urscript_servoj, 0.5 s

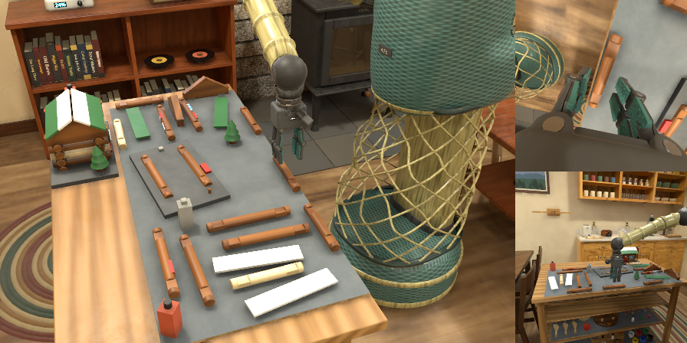R joints 111 6 64 94 112 66 -1, 681 187 85, -1 0 -100, 98 -18 -1, 44. Torso joints 596. Base. Camera 1331 1179 851, -40 -71 -57, -87 49 -1
servoj([1.9414, 0.1056, 1.1141, 1.6421, 1.9496, 1.1550, -0.0217])
rq_move(155)
set_torso([0.596])
set_base([0.000, 0.000, 0.0000])

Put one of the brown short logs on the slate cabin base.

servoj([1.9395, 0.1031, 1.1054, 1.6421, 1.9403, 1.1455, 0.0002])
